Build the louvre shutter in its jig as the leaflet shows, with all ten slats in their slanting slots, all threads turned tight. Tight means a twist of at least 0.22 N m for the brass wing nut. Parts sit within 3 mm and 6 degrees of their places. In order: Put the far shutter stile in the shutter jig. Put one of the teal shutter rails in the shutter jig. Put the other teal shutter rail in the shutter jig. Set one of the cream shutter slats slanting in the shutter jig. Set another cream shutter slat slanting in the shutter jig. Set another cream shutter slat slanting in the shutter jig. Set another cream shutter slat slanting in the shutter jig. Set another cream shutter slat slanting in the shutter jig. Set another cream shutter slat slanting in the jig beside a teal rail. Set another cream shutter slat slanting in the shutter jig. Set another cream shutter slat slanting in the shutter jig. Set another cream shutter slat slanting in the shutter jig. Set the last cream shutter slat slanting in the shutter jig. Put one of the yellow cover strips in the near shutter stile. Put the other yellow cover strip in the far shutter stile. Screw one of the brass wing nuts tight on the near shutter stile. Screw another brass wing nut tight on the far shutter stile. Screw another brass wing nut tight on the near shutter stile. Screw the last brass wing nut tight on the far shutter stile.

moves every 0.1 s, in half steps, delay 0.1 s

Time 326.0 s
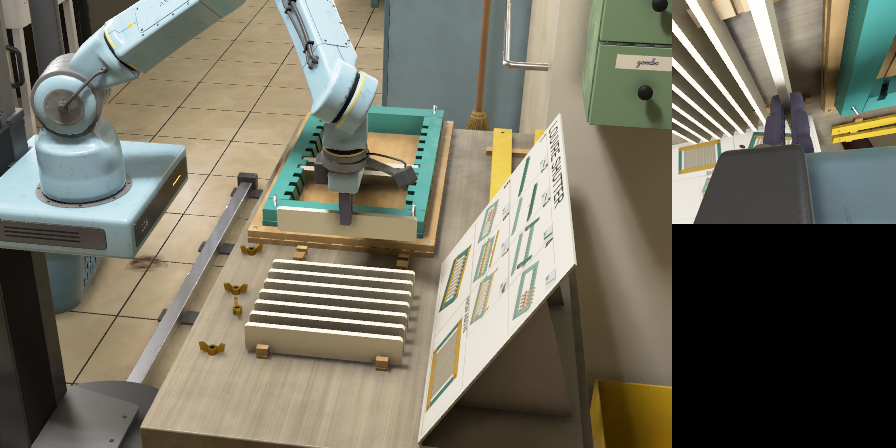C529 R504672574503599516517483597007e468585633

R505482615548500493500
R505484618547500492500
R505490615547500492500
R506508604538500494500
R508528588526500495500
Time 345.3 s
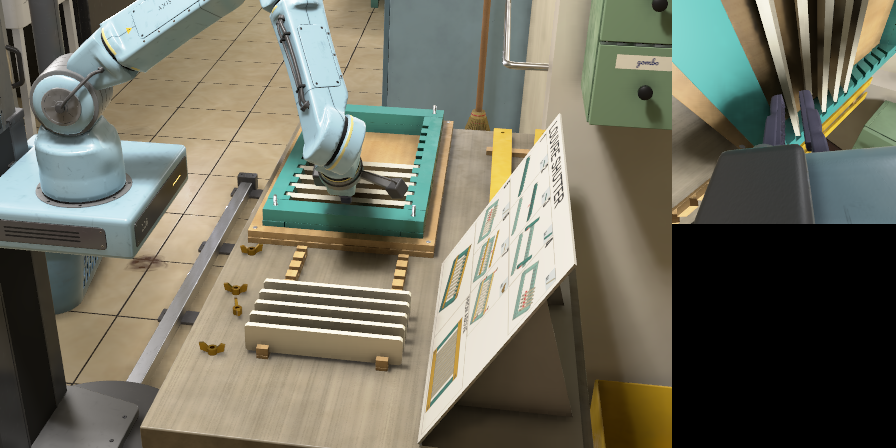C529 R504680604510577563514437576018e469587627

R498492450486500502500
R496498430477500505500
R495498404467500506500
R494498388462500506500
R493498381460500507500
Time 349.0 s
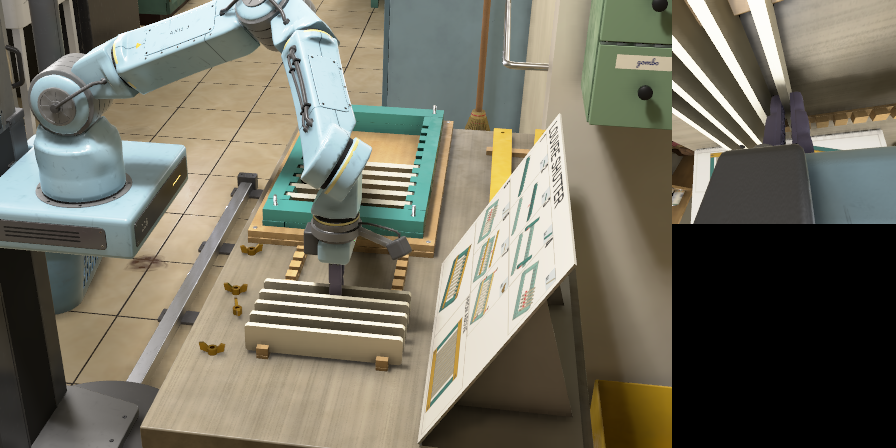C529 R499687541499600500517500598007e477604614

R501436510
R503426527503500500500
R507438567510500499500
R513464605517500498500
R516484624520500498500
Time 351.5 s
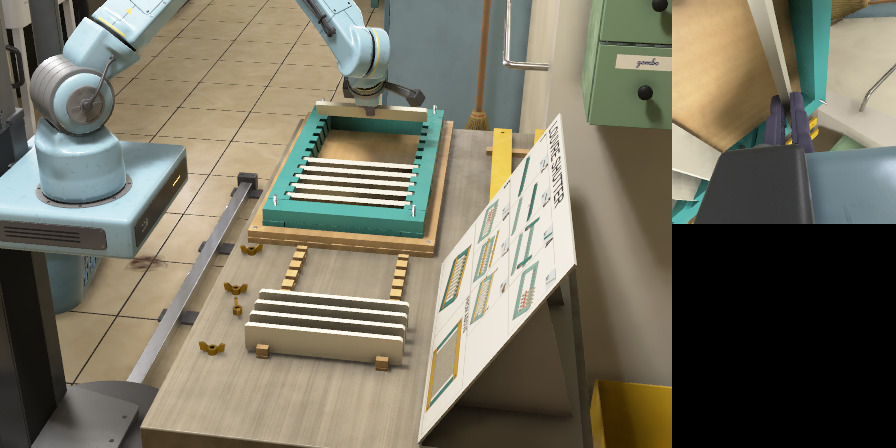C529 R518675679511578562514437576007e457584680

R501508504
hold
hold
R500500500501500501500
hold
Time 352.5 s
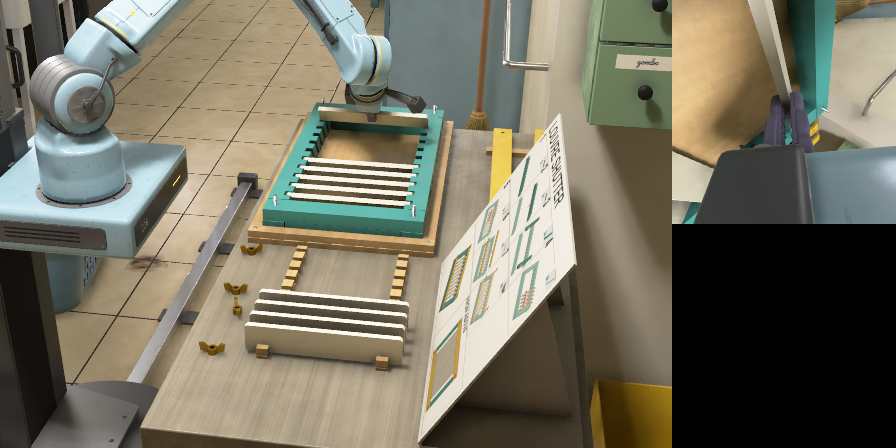C529 R518678682510577562514437576007e458586682

R504520516
R505524520
R502528523
R503528524
R504522519
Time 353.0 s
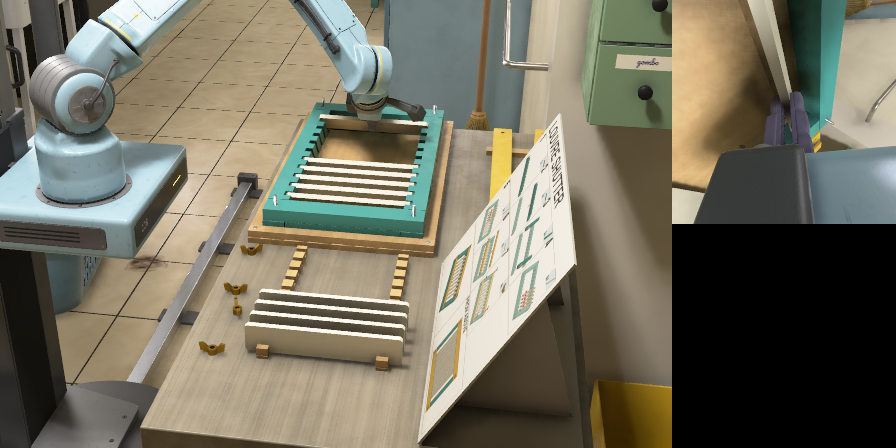C529 R519685687510577562514437576007e459591685

R502516514
R501508507
R500502503
hold
hold
R500500500500500500510
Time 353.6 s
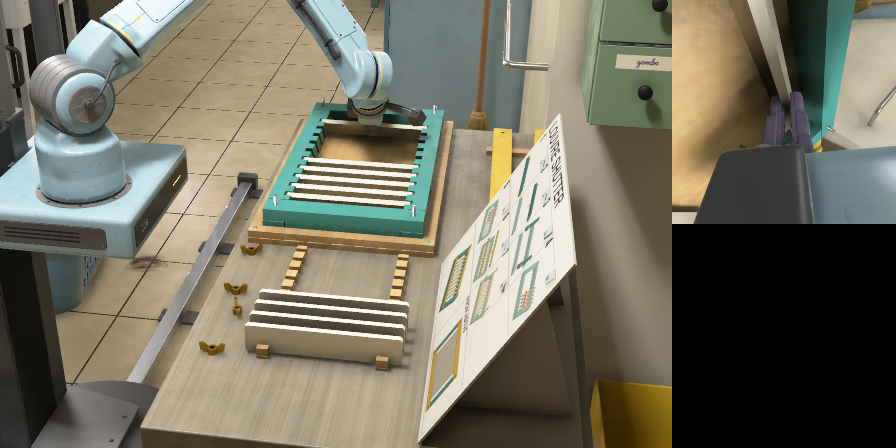C529 R520687689511577562514437576007e460593687

R500500500500500500509
hold
hold
R499490490
R495474474
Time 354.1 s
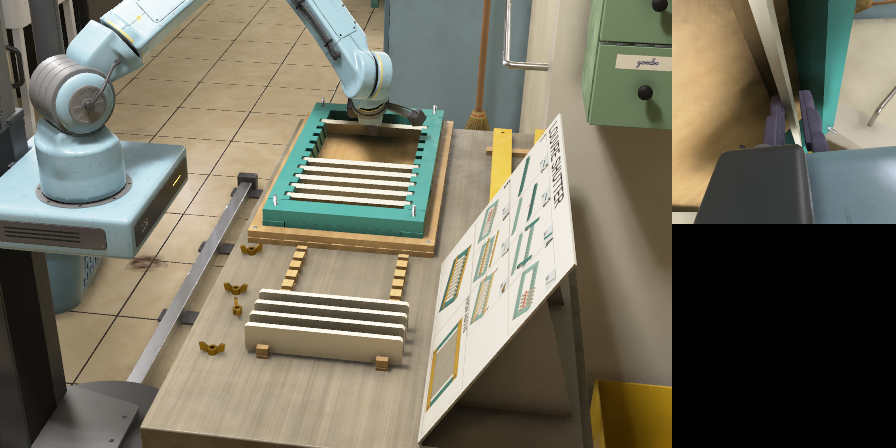C529 R519687689511578562514437576016e460592686

R493466454499500501504
R491470437496500501500
R489478417490500501500
R487488395486500502500e509486462
R486494379484500504500e514492457
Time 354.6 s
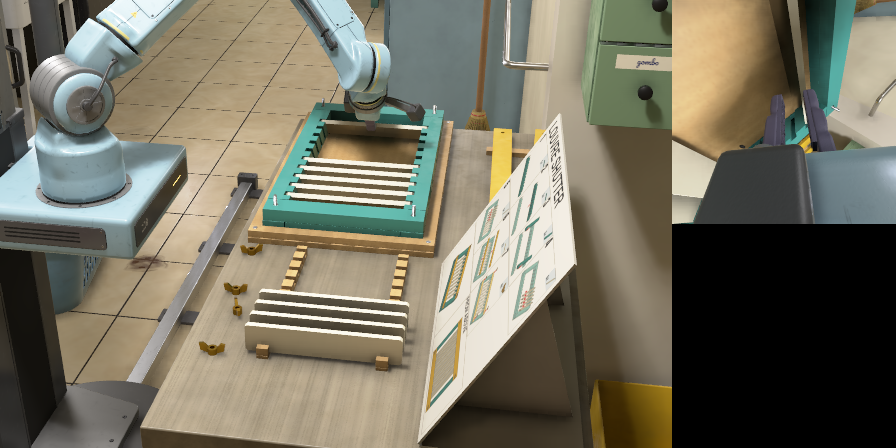C529 R517679672510581558514441579020e460586677

R485498372484500504500e517494451
R484496373483500502500
R484496373481500504500
R484496373481500504500
R485496375481500504500
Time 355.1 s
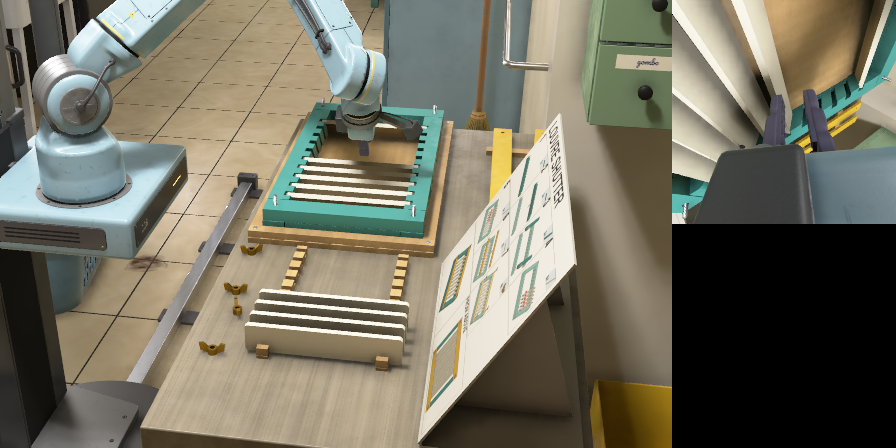C529 R512678637508589545516455588020e464584663

R484496373481500504500
R484496371481500504500
R484496373483500502500
R485496372483500502500
R485494375481500504500
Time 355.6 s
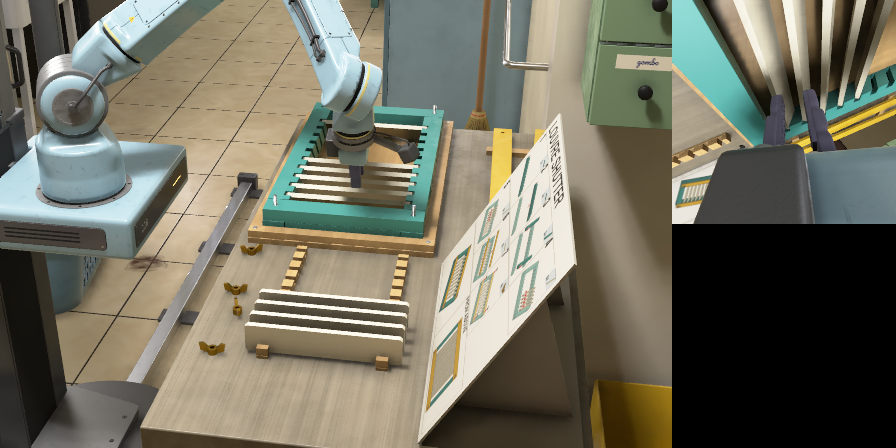C529 R508677602505595530517470594020e469587646

R485494372481500504500
R484496373483500502500e519526438
R484494373483500502500
R484494373481500504500
R485494375481500504500
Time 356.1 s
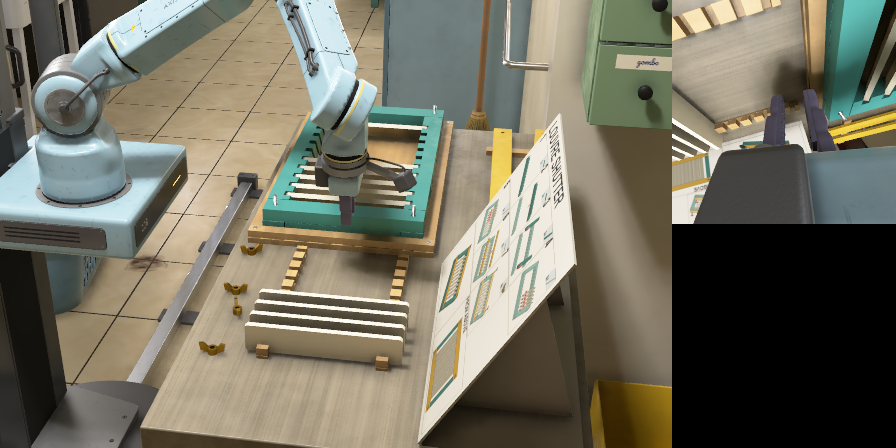C529 R503675567502599514517486598020e474593628

R485496378483500502500
R485498381483500502500
R488510410486500502500
R495530456
R501532486
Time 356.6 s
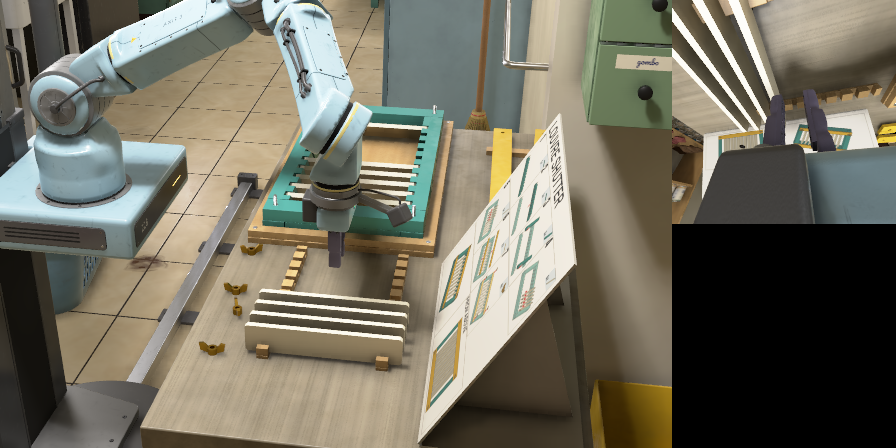C529 R499676538499600500517500599020e475602612

R502518496
hold
hold
hold
hold
R496504484
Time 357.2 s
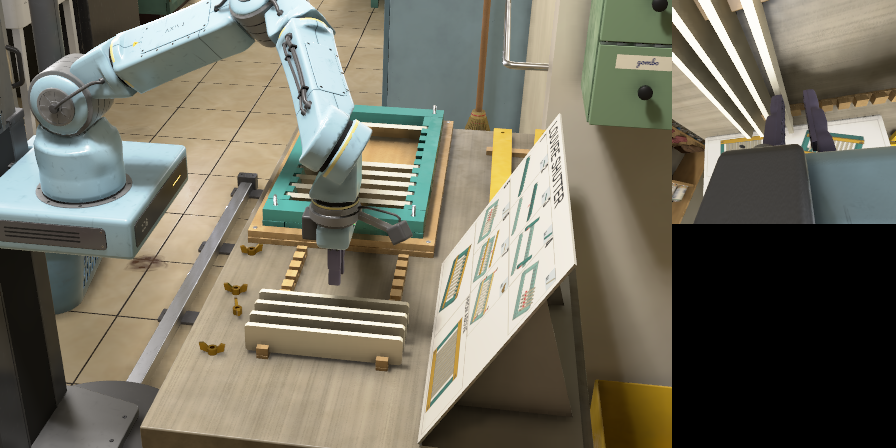C529 R499680537499600500517500599020e476603612

R494510473
R495522480
R499528496
R500528500
R500524500
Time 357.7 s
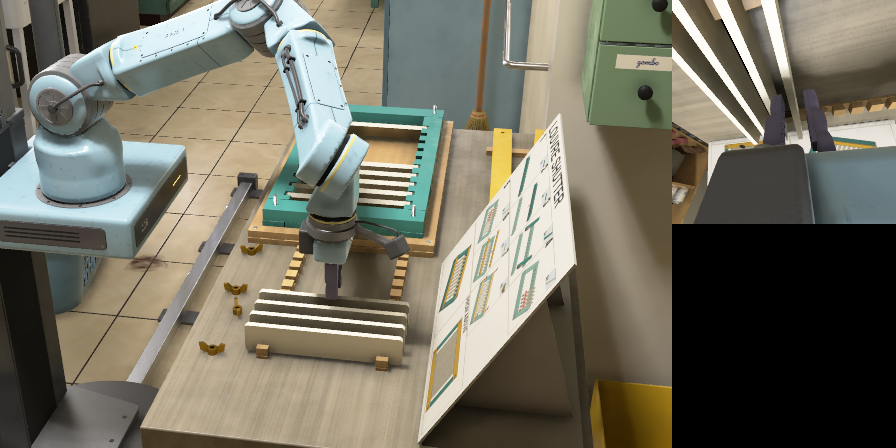C529 R498685533499600500517500599020e476607608

R500516503
R501510507
hold
hold
hold
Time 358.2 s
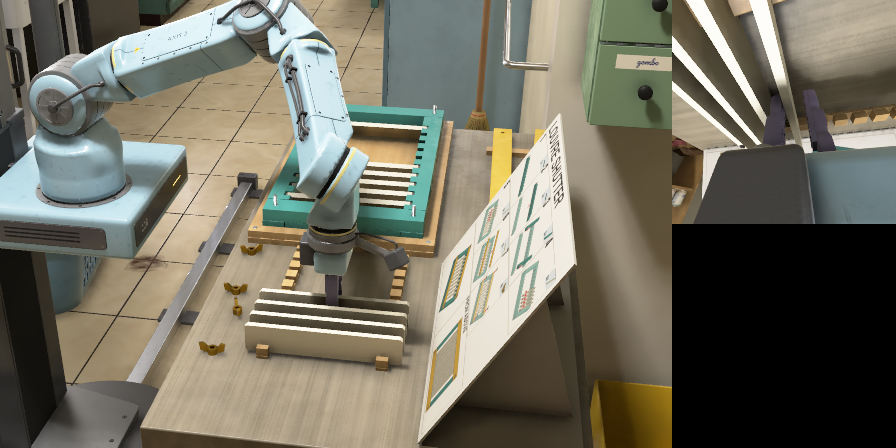C529 R498688534499600500517500599020e477608608

R500500500500500500480
hold
hold
hold
hold
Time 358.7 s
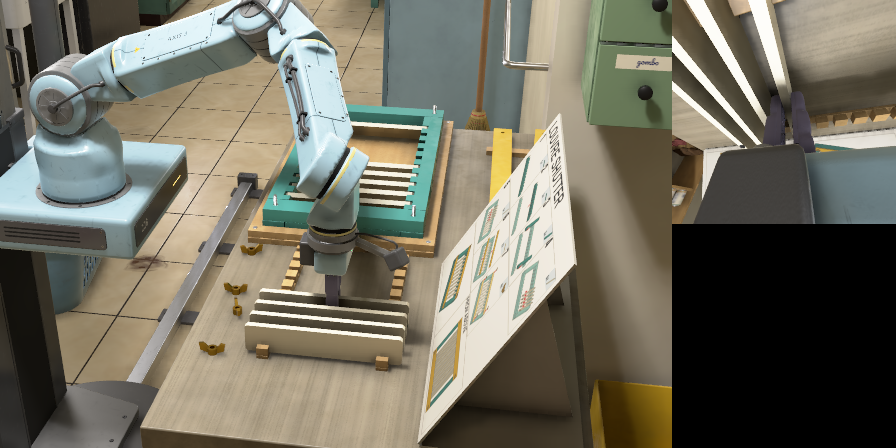C529 R498688534499600500517500599007e477608608

hold
hold
hold
R500480500
R501458501
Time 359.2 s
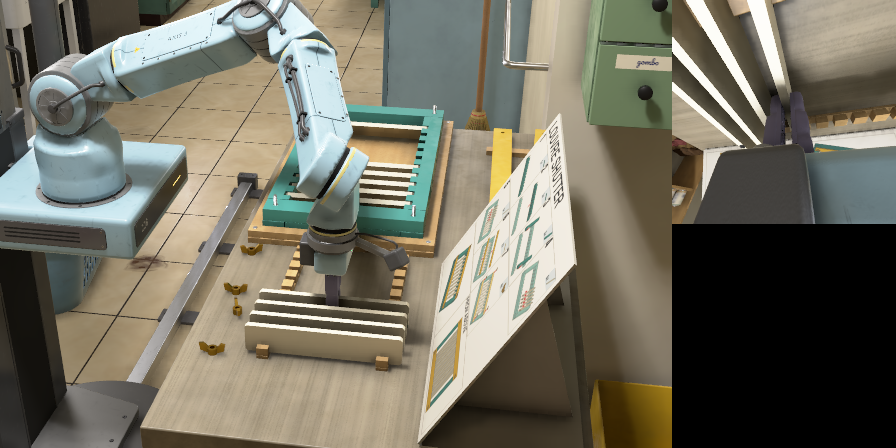C529 R498686534499600500517500599007e477607608

R501436513
R503428530504500499500
R507440567510500499500
R513464602517500498500e492458565
R515484622520500498500
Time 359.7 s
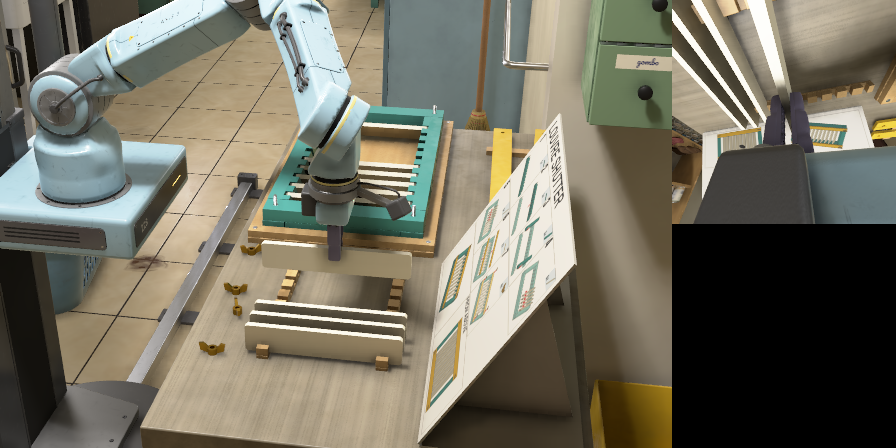C529 R500671548501600507517493598007e473595618

R515492625520500498500
R515494628520500498500
R515496628520500498500
R515496628521500497500
R515494628521500497500
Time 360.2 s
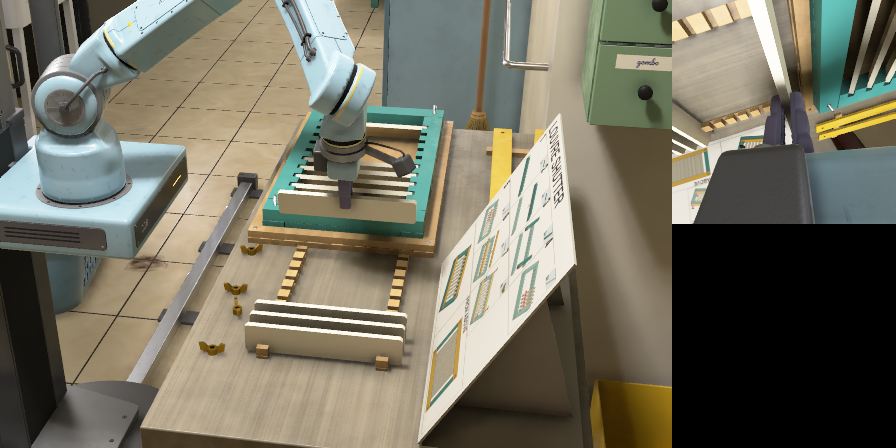C529 R504669583504597524517475595007e469586637

R516494627521500497500
R518494628521500497500
R516492627520500498500
R515492625520500498500
R515492628521500497500e479488554
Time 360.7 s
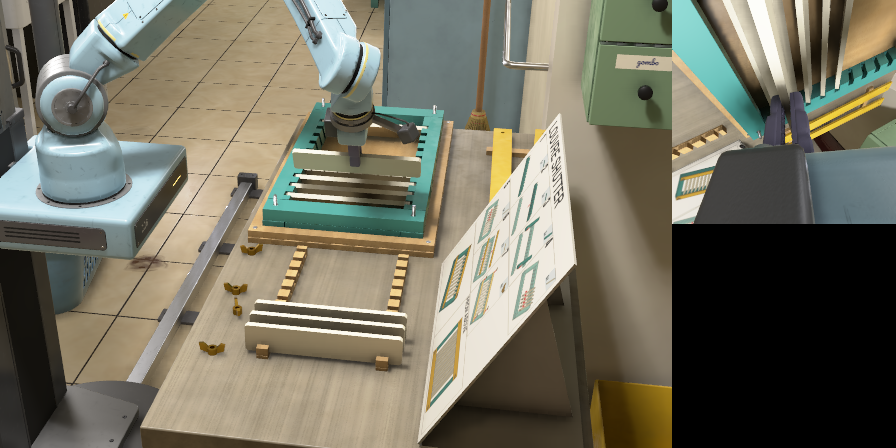C529 R509668614506591540516459590007e464580649

R515494625520500495500
R515492625519500496500
R514492624520500498500
R515498622519500496500
R514508615517500498500
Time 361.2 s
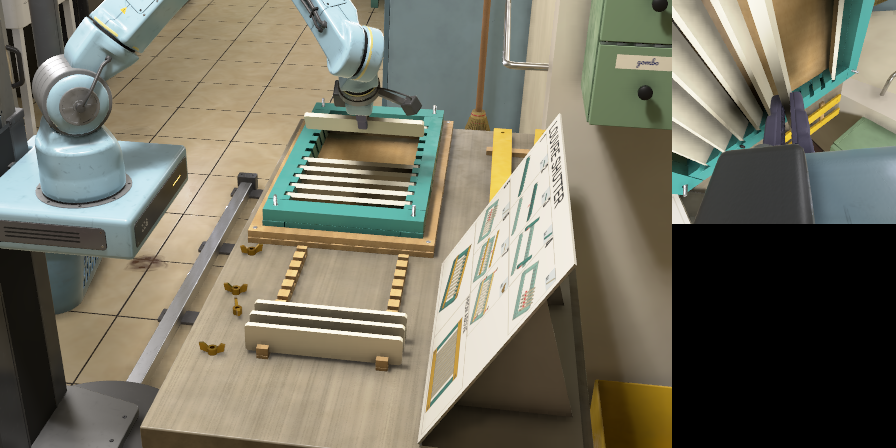C529 R513666651510581557514442580007e457578666

R513526600511500498500
R513542578507500499500
R509546554504500499500
R506538533
R502520517
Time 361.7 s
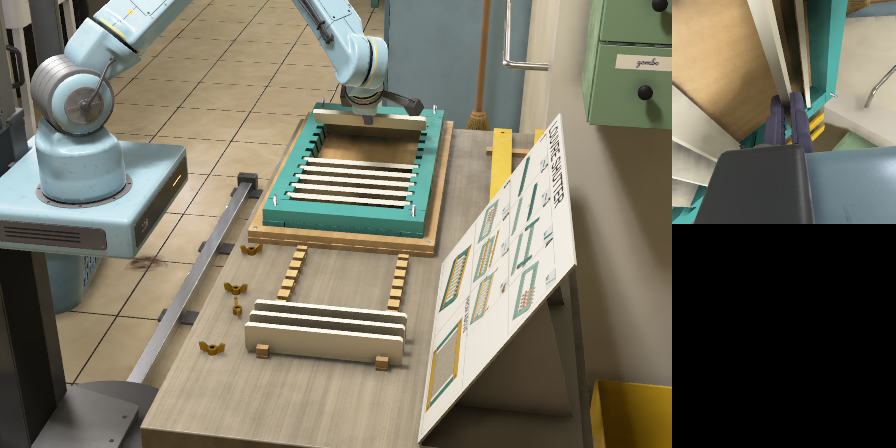C529 R516676671510577563514437576007e459584676

hold
hold
hold
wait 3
R500504503
R501510507
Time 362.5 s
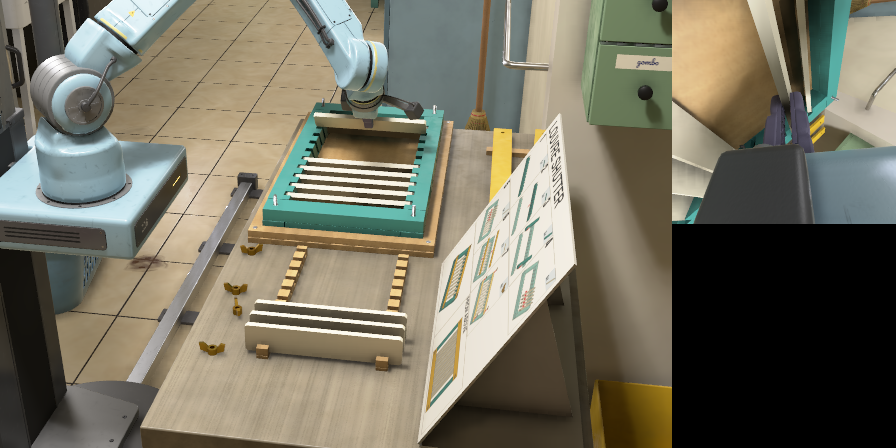C529 R516677672511577562514437576007e459585676

R502514511
R502516514
R501520518e505518520
R503526521
R503528524
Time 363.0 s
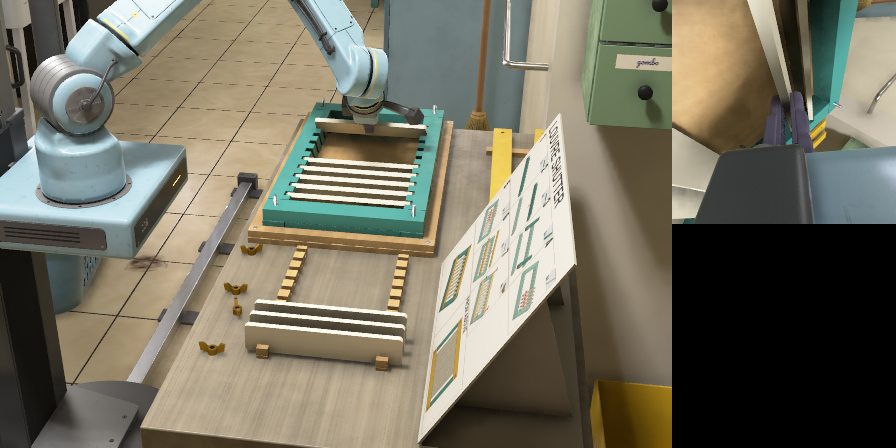C529 R517682676510577562513437576007e461589680

R505528523
R504522519
R502516514
R500508506
hold
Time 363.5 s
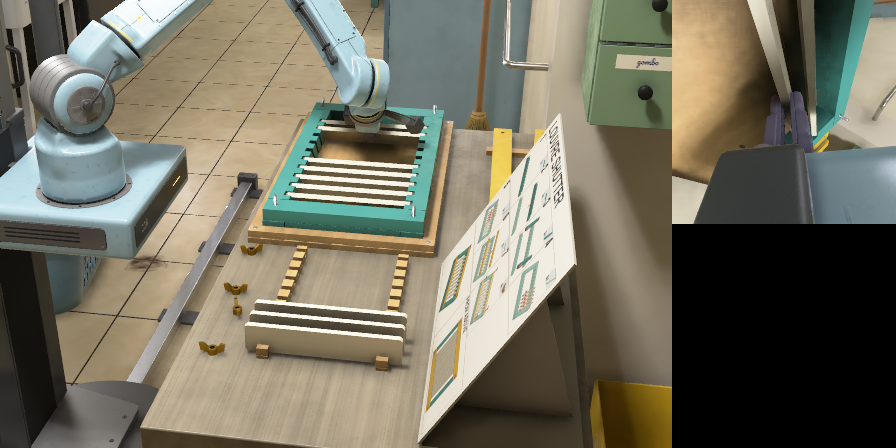C529 R518687680511577562513437576007e462593683

R500500500
hold
R500500500500500500510
R500500500500500500509
hold
hold
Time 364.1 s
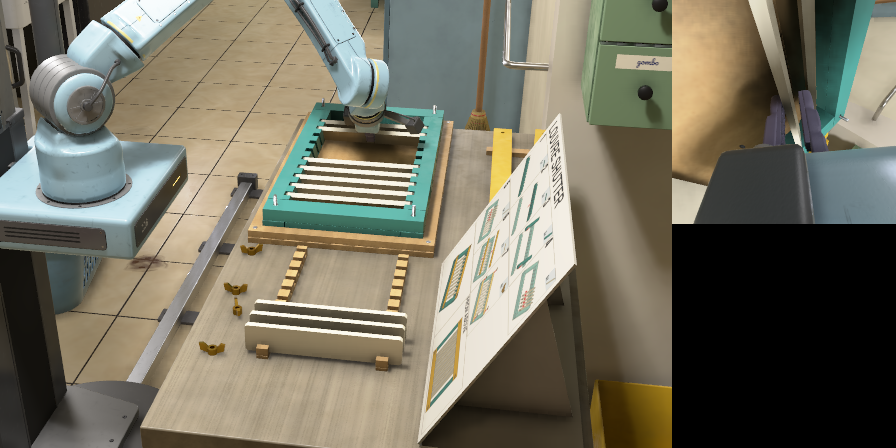C529 R518687680511577562513437576016e462593683

R500498497
R498484483
R493468463
R490460439496500501500
R489464417493500501504
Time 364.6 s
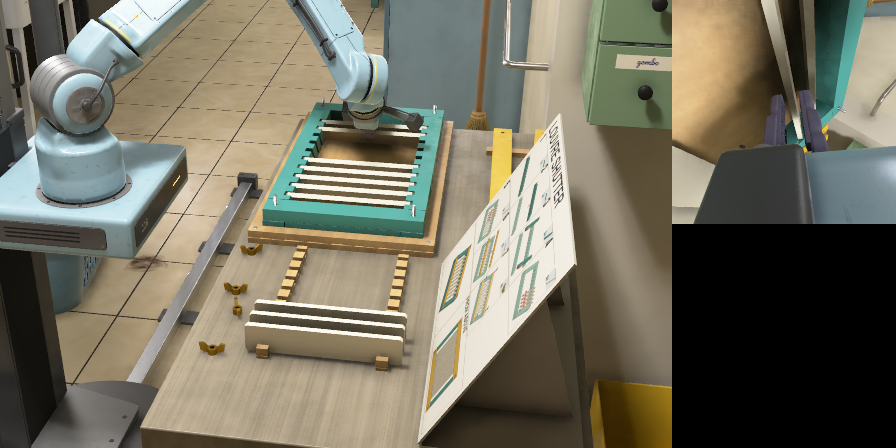C529 R517681673511578561514438577016e461588679

R487478392489500502500
R485492372484500504500
R484500365480500505500e522500450
R483500366481500504500e522504453
R483500366481500504500
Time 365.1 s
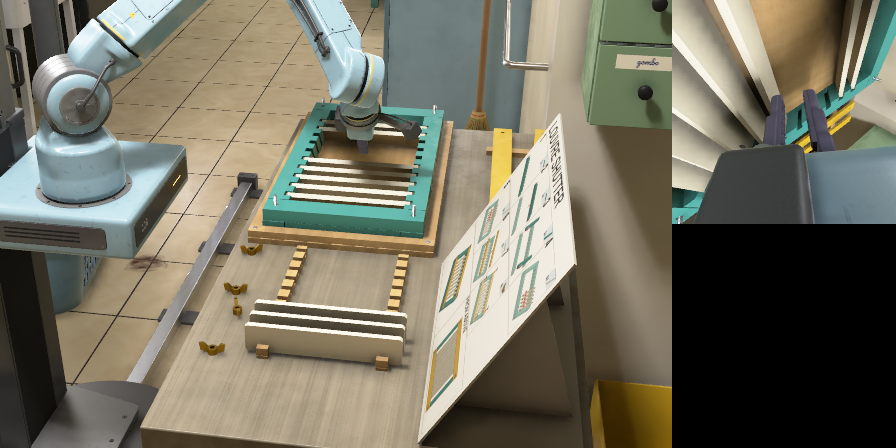C529 R512678639509586550515450585020e465585664

R484500365480500505500
R484500365479500503500
R484500365480500502500
R483498366481500504500
R484498368481500504500
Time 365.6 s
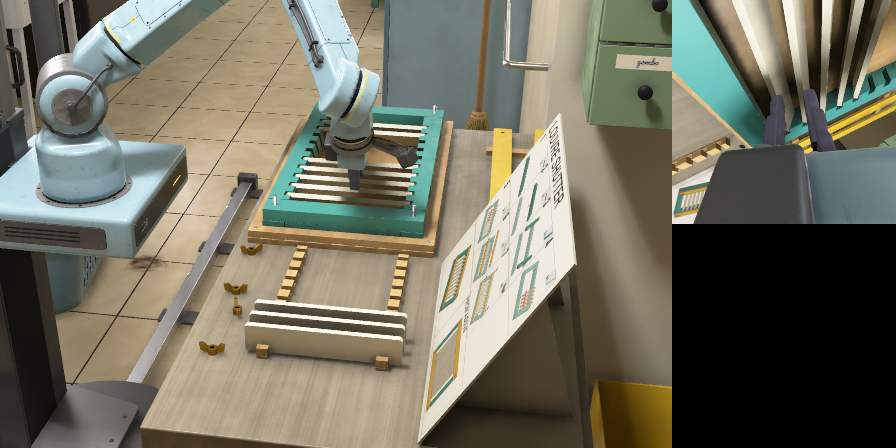C529 R507678602506594533517466593020e470588647

R484498368481500504500
R484498368481500504500
R484498365480500502500
R484498365480500502500
R484498368480500505500e513538431
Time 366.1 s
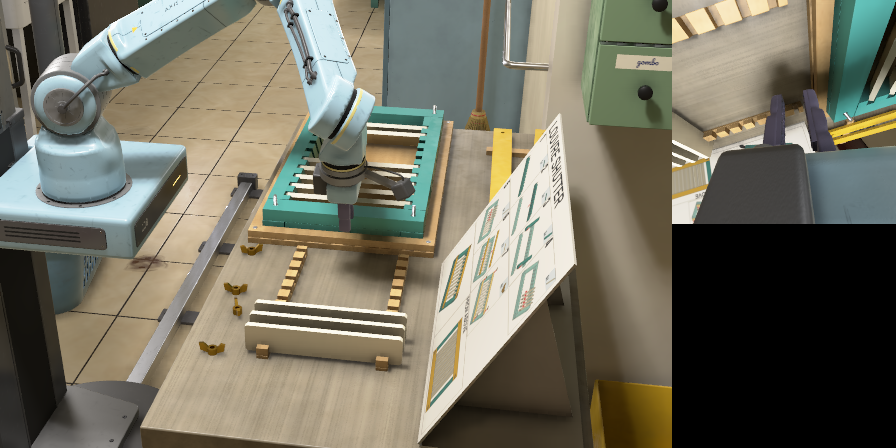C529 R502677565502599517517483597020e474594627

R484498365480500505500e511542427
R485498372481500504500e504538428
R485498381482500501500e500536426
R489510415487500501500
R493520452493500501500
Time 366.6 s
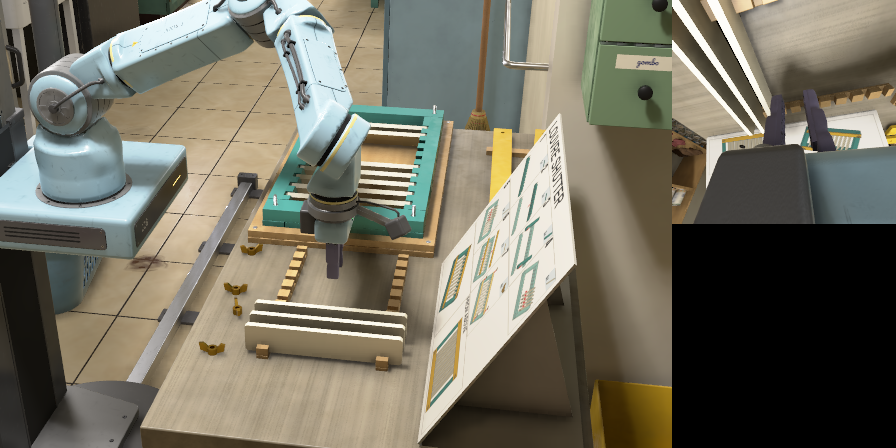C529 R498678533499600501517499598020e475604608

R498516480
hold
R501500501499500499500
hold
hold
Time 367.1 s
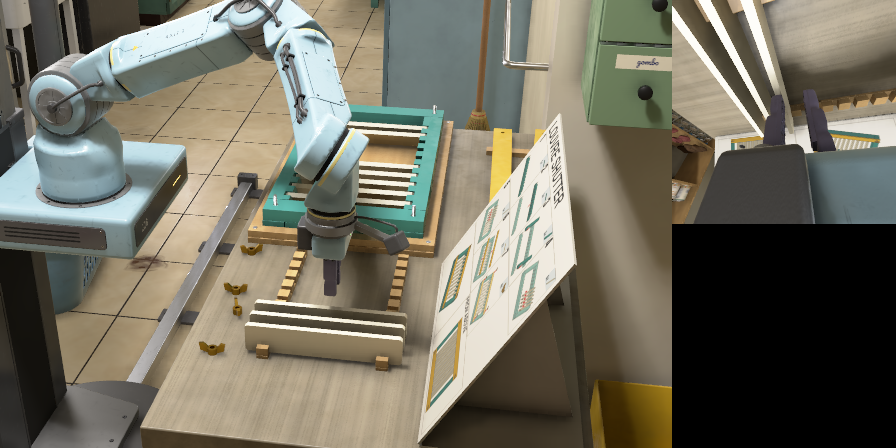C529 R498680530499600500517501598020e476606606

hold
R498504486
R497510473
R497522479
R500528494
R500528500
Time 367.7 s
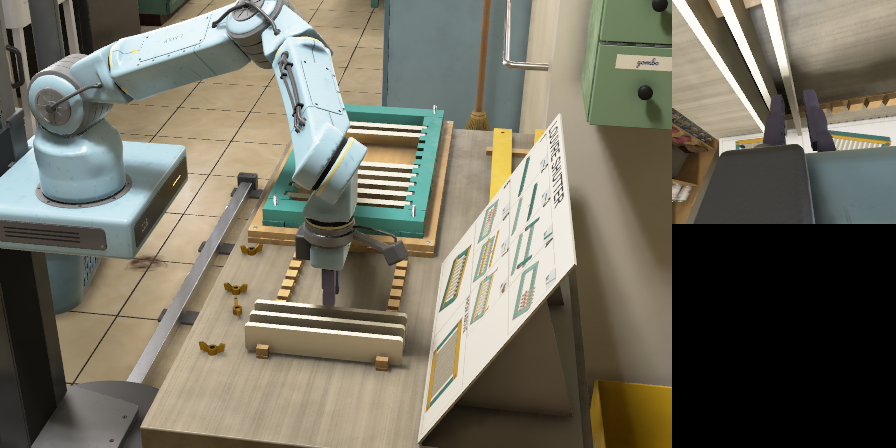C529 R497683526499600500517501598020e476610603

R500526500
R500516503
R501510507
hold
hold
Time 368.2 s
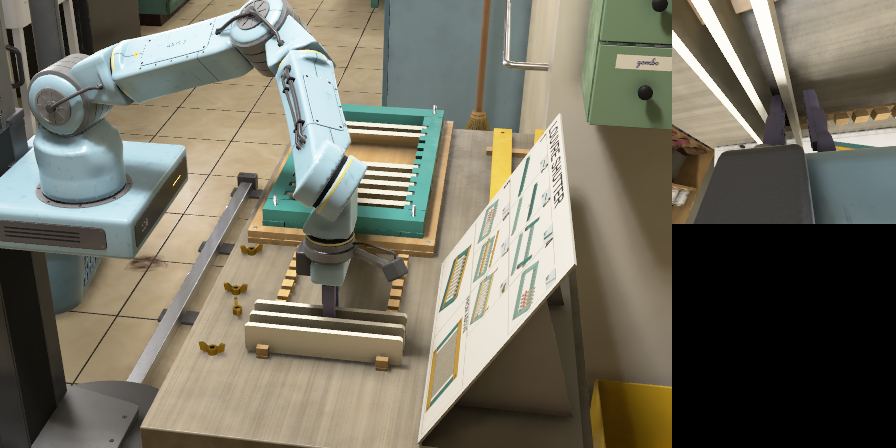C529 R497688527499600500517501598020e477611603

hold
R500500500500500500480
hold
hold
hold
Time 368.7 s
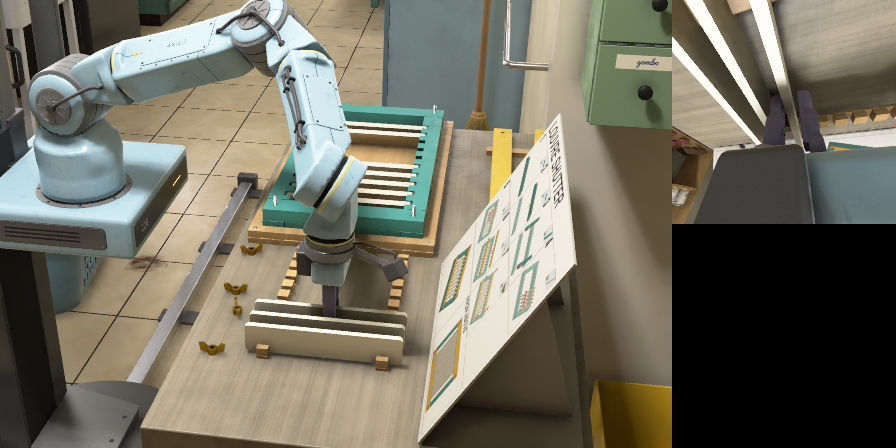C529 R497688527499600499517501598008e477612603

hold
hold
hold
hold
R500480500
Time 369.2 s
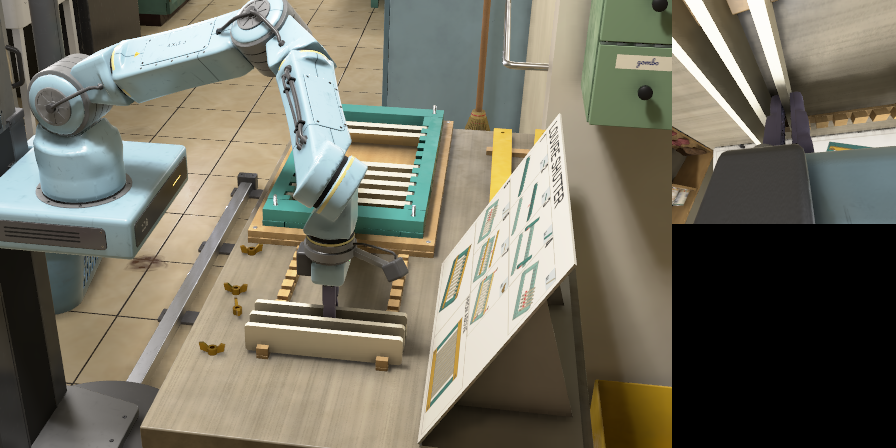C529 R497688527499600500517501598007e477612603

R500458503
R501434516501500499500
R504424537504500499500
R508442580513500499500
R514472615520500498500
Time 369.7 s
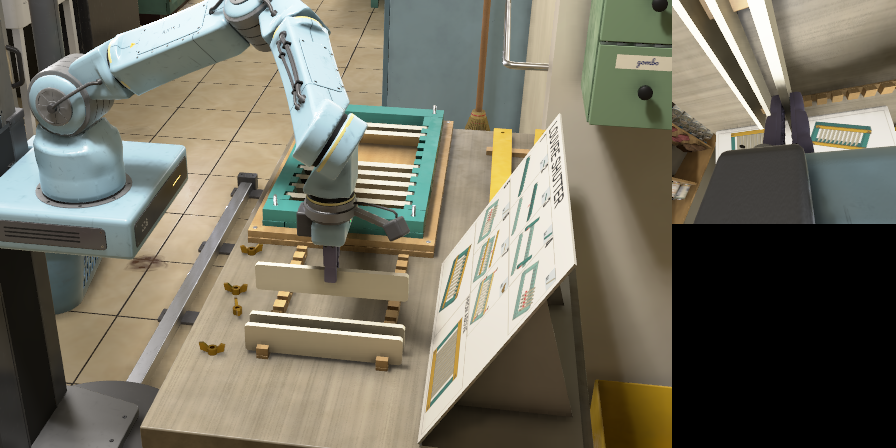C529 R498672536500600504517496598007e474600610

R517488634521500497500
R516492638521500497500e495462580
R516494638523500498500
R517494637523500498500
R516494638524500497500
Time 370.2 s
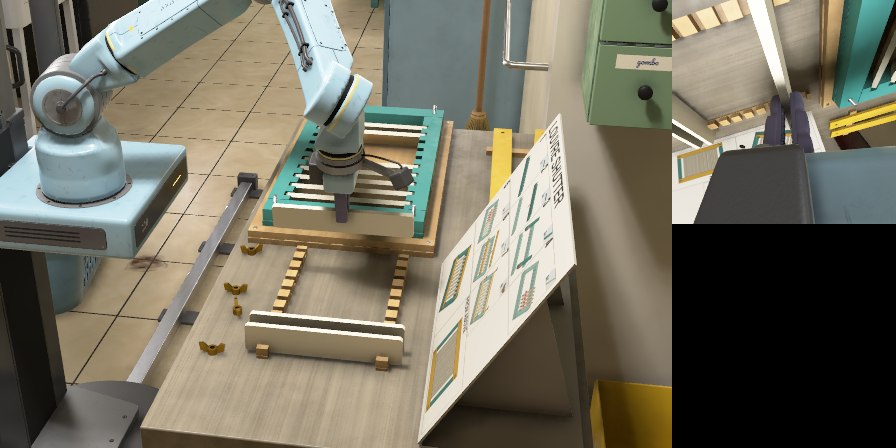C529 R503670569503598521517478596007e472591627

R516494635521500497500
R517494637521500497500
R517492639524500497500
R516492635524500497500
R516492635521500497500
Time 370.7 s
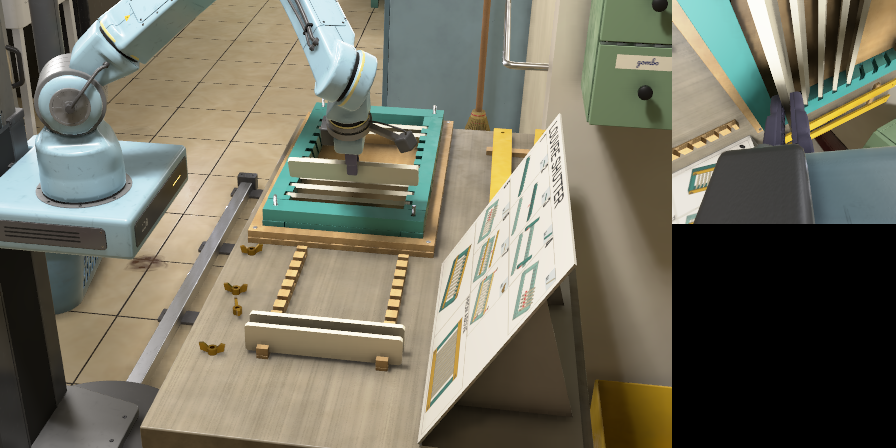C529 R508668610507590543516457589007e465581648

R516492638521500497500
R515492634521500497500e479492557
R516496632521500497500e482496557
R516502627520500498500e485502552
R514518610516500496500e495512548
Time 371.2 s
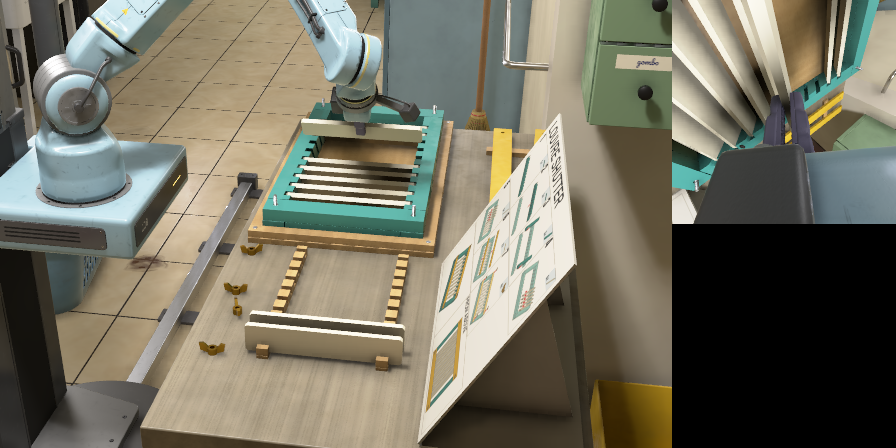C529 R512667647510580559514440579007e459579664

R512538587509500498500
R509544563504500499500
R507540540
R502524520
hold
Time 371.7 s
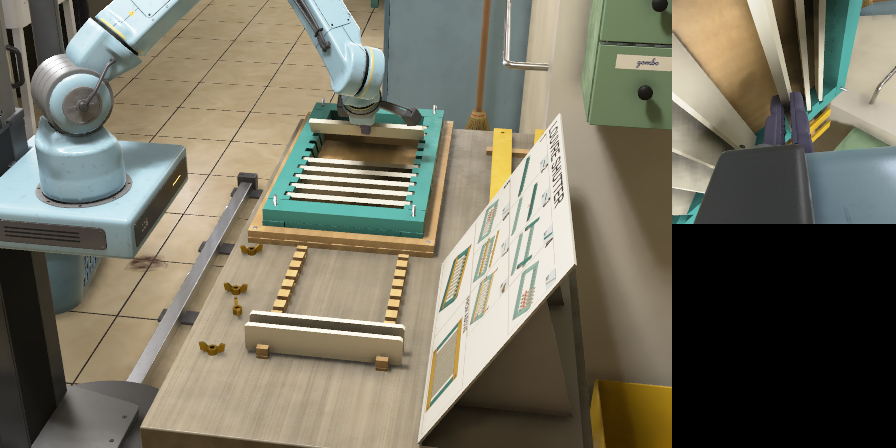C529 R515676663511577562514437576007e461585673

R499500499
hold
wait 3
R503504503
R504510507
R502514511
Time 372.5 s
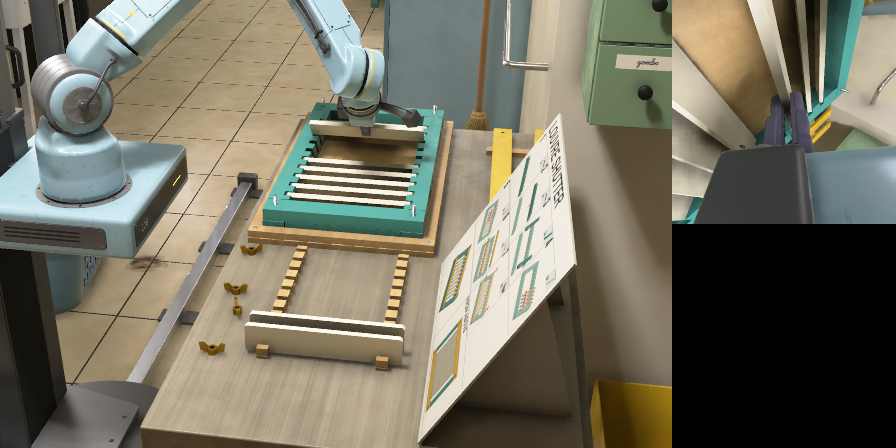C529 R515677663511577562513437576007e462586673

R502516514
R502520517
R503524521
R505528523
R505528523
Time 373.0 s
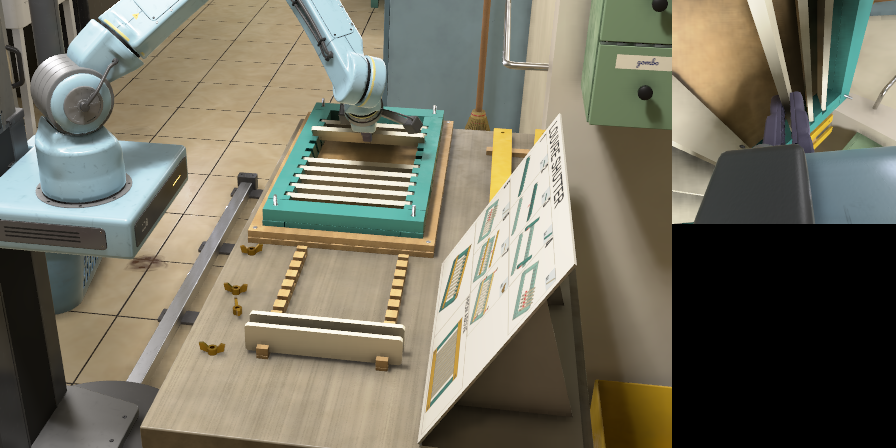C529 R516683668511577562514437576007e463590677

R504522519
R501516516
R501508507
hold
R500502500
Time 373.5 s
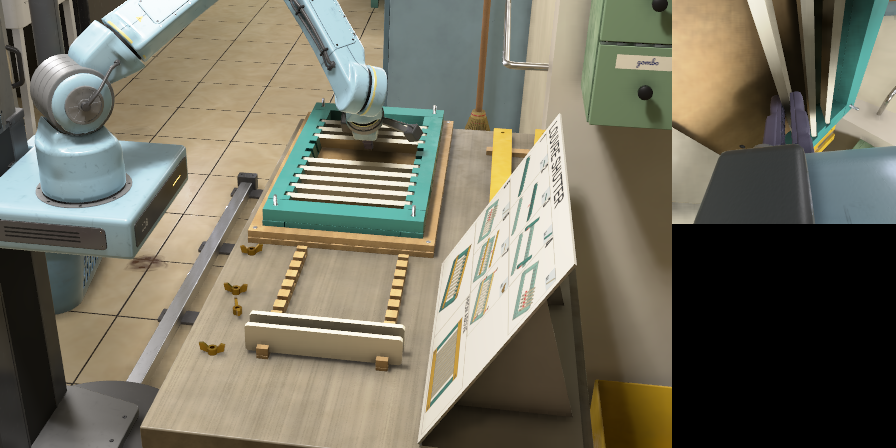C529 R516687671511577562513437576007e464592679

hold
R500502500500500500510
R500502500500500500509
hold
hold
R500496497
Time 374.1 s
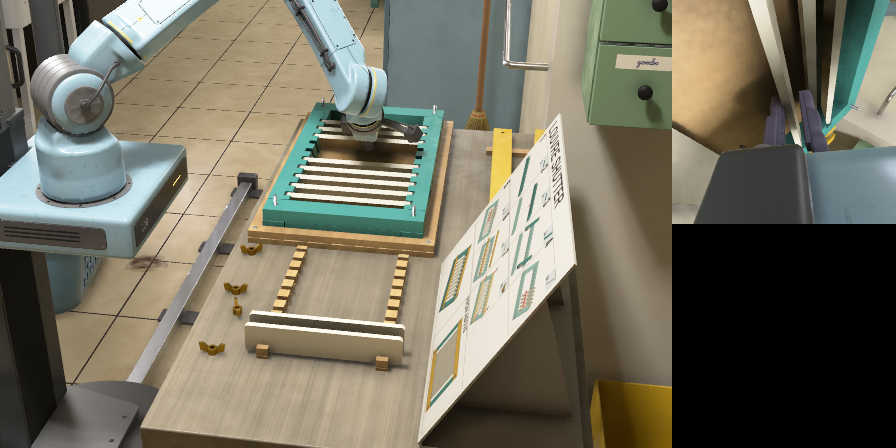C529 R516687671511577562513437576016e464593679

R496480481
R494464462500500500504
R491462440496500501500
R489472423491500502500
R487484398489500502500e510490458
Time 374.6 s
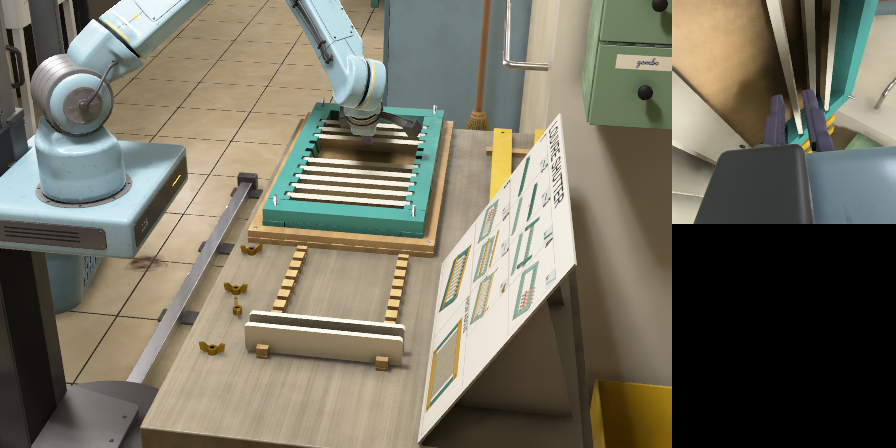C529 R515680661510579561514438578020e463587672

R486494376484500504500
R484500368481500504500
R484500368481500504500
R484498365481500504500
R484498365480500502500
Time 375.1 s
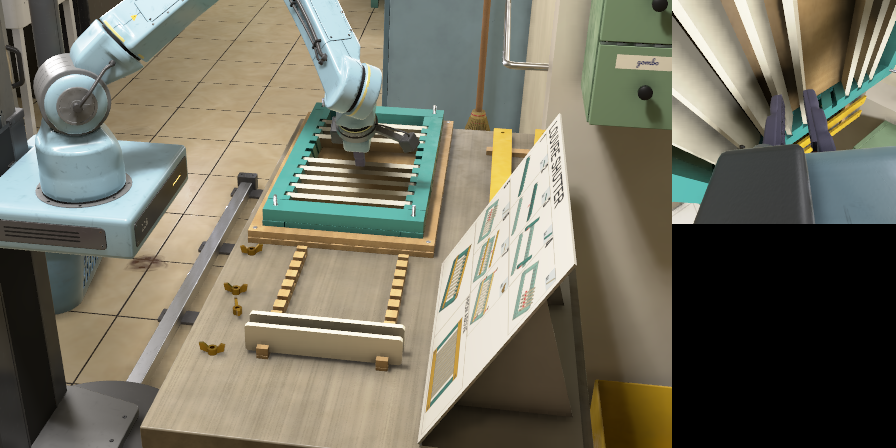C529 R510679627508587548515451586020e468587656

R484498368480500502500
R484498371480500505500
R484498368480500505500
R484498368481500504500e518524437
R483498366481500504500e517528436
